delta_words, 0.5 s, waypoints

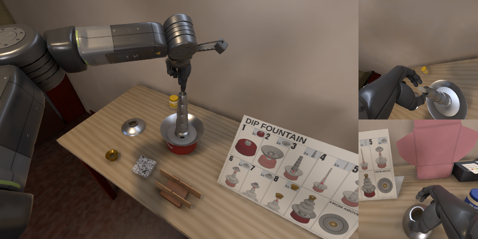R 558 599 -45, -43 75 50, 75 0 66, 60, tips 15 9 125, 24 85 125, 6 85 126, -10 40 66, -21 39 59. L 12 317 495, 0 100 3, 4 3 -100, 28, tips 15 -25 124, 24 -68 125, 7 -69 125, -10 -41 64, -22 -40 58. Base. Head 11 45. Camera 662, 0 70 71, 100 0 0

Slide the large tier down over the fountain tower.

R right 0 tipaway 0 open 1t500499500i500500500m500501500r500500500l500500499 L left 39 up 22 away 15 tipaway 1 ccw 3 tipright 5 close 1t500499500i500500500m500500500r500501502l500500501 B500500500
